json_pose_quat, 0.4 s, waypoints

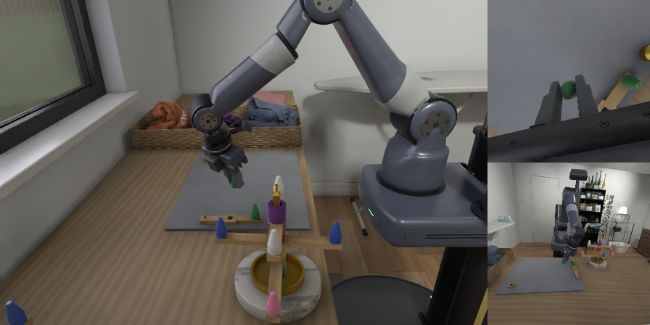R 512 -2 86, -22 -26 -94, -75 67 0, 21. Camera 422 775 524, 8 -89 -44, -100 -6 -5
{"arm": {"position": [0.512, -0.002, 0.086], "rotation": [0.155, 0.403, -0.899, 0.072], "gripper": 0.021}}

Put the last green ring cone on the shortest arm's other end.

{"arm": {"position": [0.571, 0.057, 0.088], "rotation": [0.170, 0.200, -0.964, 0.034], "gripper": 0.010}}
